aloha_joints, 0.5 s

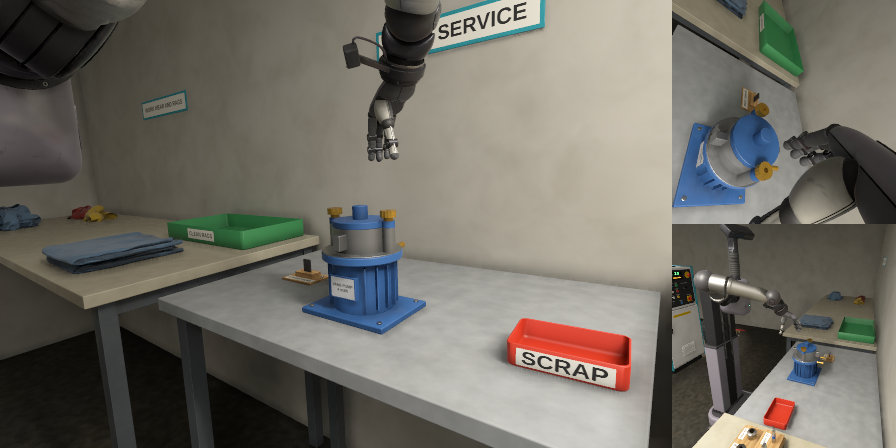R joints 145 61 29 104 133 43 144, 494 -206 301, -1 0 -100, 62 78 0, 81, tips 13 -10 103, 18 89 104, 3 90 105, -11 90 102. Torso joints 823. Base. Camera -40 -557 292, 75 64 -15, 64 -76 -5
[2.523, 1.056, 0.503, 1.816, 2.315, 0.748, 2.513, 1.00, 0.013, -0.010, 0.103, 0.018, 0.089, 0.104, 0.003, 0.090, 0.105, -0.011, 0.090, 0.102, 0.823, 0.000, 0.000, 0.000]

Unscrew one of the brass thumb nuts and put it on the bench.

[2.538, 1.070, 0.495, 1.827, 2.308, 0.752, 2.515, 1.00, 0.013, -0.010, 0.103, 0.018, 0.089, 0.104, 0.003, 0.090, 0.105, -0.011, 0.090, 0.102, 0.823, 0.074, 0.039, 0.000]
